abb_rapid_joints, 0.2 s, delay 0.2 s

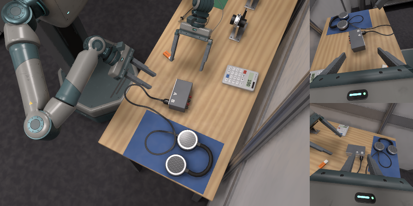R joints 73 49 -71 141 -141 91 -105, 595 -186 180, 75 12 -65, 15 -99 0, 47. L joints 78 31 -81 89 -76 53 -39, 676 -11 103, 6 -70 -71, -100 -5 -4, 128. Torso joints 642. Camera 925 -605 1213, -24 30 -92, 88 46 -8
T_ROB_R: MoveAbsJ [73.0,49.4,-70.9,141.3,-141.3,91.0,-105.2], vmax, fine, tool0;
T_ROB_R: g_MoveTo 46.5;
T_ROB_L: MoveAbsJ [78.0,31.3,-81.4,89.3,-76.3,53.5,-38.9], vmax, fine, tool0;
T_ROB_L: g_MoveTo 128.0;
Set_torso [641.9];

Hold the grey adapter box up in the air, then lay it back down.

T_ROB_R: MoveAbsJ [72.9,49.3,-71.0,141.4,-141.8,91.1,-105.1], vmax, fine, tool0;
T_ROB_L: MoveAbsJ [75.2,28.5,-82.9,88.0,-80.4,46.6,-31.8], vmax, fine, tool0;
